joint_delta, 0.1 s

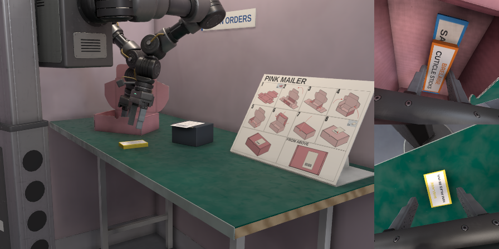R joints 94 11 -127 128 -47 -7 -136, 293 -100 84, -24 11 -97, 43 90 -1, 78. L joints 91 0 -130 90 -65 4 -77, 469 137 37, -6 26 -96, -97 -24 0, 39. Torso joints 753. Base. Camera -680 -1086 338, 78 60 -18, 61 -79 0

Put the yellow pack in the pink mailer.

R441491480453506465459497 L500500500501500500501498 B500500500
